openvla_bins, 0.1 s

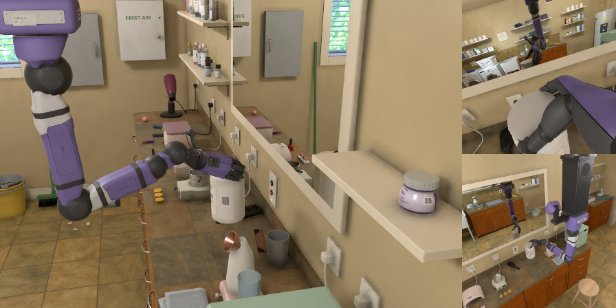R -13 47 1602, 23 28 93, 97 6 -25, 93, tips 16 -13 121, 22 104 119, 3 101 123, -13 103 120, -28 94 102. Base. Camera 925, 0 -94 -35

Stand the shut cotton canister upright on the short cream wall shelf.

135 122 110 128 131 128 234 128 128 128 128 128 128 128 128 128 128 128 128 128 128 128 128 128 128
